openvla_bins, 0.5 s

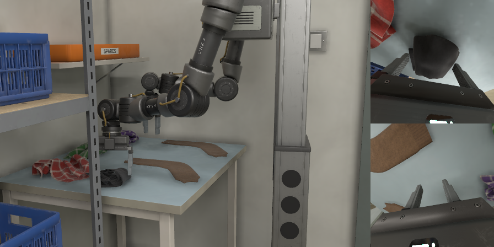R -141 30 1800, 1 98 18, -83 -9 55, 50. L -248 162 1451, 0 100 1, 100 0 -4, 110. Base. Camera 1236, -1 -98 -18

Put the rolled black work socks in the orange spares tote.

128 128 128 128 128 128 116 128 140 130 127 127 127 255 128 128 128
